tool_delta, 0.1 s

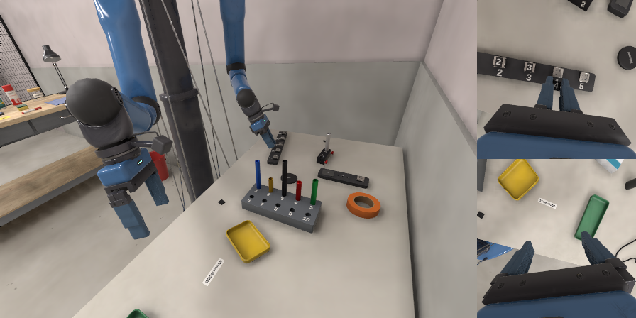R -202 296 306, 18 97 -17, -1 -17 -99, 94. L 103 437 828, 43 89 -16, -32 -1 -95, 17. Base. Camera 486, -5 52 85, 100 9 0

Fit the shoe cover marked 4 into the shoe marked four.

R500500500 L497500506501499501483 B500500500
